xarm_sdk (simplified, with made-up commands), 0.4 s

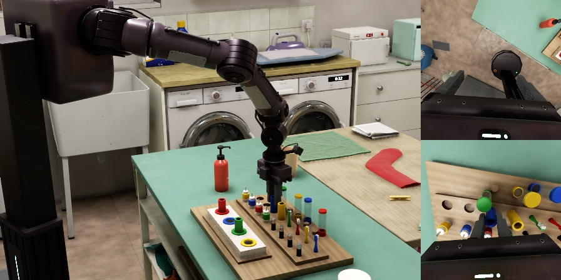R 503 -361 73, 0 0 -100, -19 -98 0, 22. L 369 299 534, 0 0 -100, 0 -100 0, 110. Base. Camera -718 -1385 809, 65 69 -32, 72 -69 -3
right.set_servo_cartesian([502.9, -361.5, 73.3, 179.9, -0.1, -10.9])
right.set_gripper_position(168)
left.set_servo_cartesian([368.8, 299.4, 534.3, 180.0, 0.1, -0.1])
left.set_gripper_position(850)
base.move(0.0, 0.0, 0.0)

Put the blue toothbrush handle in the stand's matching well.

right.set_servo_cartesian([496.0, -360.0, 116.7, 179.9, -0.2, -10.9])
right.set_gripper_position(4)
left.set_servo_cartesian([368.9, 299.4, 534.3, 180.0, 0.0, -0.1])
base.move(-0.1, -0.2, 0.0)
